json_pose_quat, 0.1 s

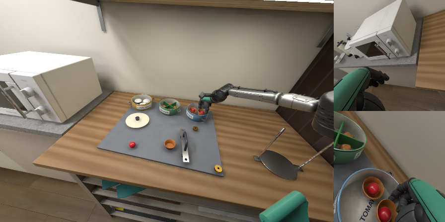R 607 -476 36, 0 0 -100, 99 -16 0, 34, tips 15 13 124, 15 81 126, 6 44 73, -10 41 65, -21 40 58. L 418 331 313, 0 0 -100, -98 -17 0, 96, tips 15 12 123, 21 -106 124, 4 -106 125, -13 -107 122, -28 -104 102. Base. Camera 150 -33 460, 74 -32 -59, -36 -93 5
{"right": {"position": [0.607, -0.476, 0.036], "rotation": [0.003, 0.761, 0.649, -0.001], "gripper": 0.034, "thumb": [0.015, 0.013, 0.124], "index": [0.015, 0.081, 0.126], "middle": [0.006, 0.044, 0.073], "ring": [-0.010, 0.041, 0.065], "little": [-0.021, 0.040, 0.058]}, "left": {"position": [0.418, 0.331, 0.313], "rotation": [0.001, -0.766, 0.643, 0.001], "gripper": 0.096, "thumb": [0.015, 0.012, 0.123], "index": [0.021, -0.106, 0.124], "middle": [0.004, -0.106, 0.125], "ring": [-0.013, -0.107, 0.122], "little": [-0.028, -0.104, 0.102]}, "base": [0.000, 0.000, 0.000]}

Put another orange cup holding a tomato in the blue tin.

{"right": {"position": [0.607, -0.475, 0.051], "index": [0.015, 0.080, 0.126], "middle": [0.006, 0.043, 0.074], "ring": [-0.010, 0.040, 0.065], "little": [-0.021, 0.039, 0.059]}}
